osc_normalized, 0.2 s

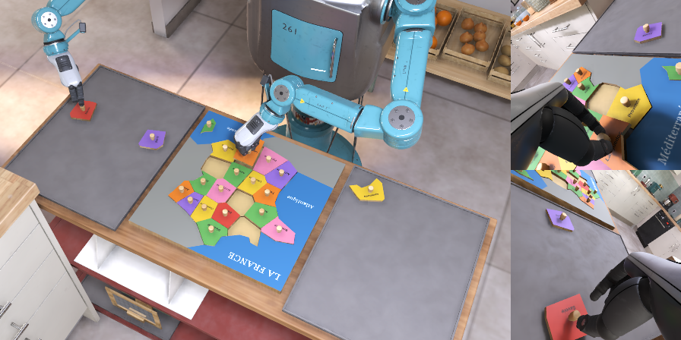R 477 -527 70, 1 1 -100, 65 76 1, 14, tips 15 27 125, 15 68 125, 7 43 74. L 418 -28 57, -11 -6 -99, -89 45 7, 2, tips 15 -34 124, 16 -57 126, 6 -45 63. Base. Camera 1258 395 1281, -52 -25 -81, -45 90 1

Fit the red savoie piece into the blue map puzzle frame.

[-0.001, -0.001, -0.062, 0.000, 0.000, 0.000, 0.71, 0.000, 0.000, 0.000, 0.000, 0.000, 0.000, 0.000, 0.000, 0.000, -0.002, 0.004, -0.007, -0.006, -0.019, 0.013, 1.00, 0.000, 0.000, 0.000, 0.000, 0.000, 0.000, 0.000, 0.000, 0.000, 0.000, 0.000, 0.000]
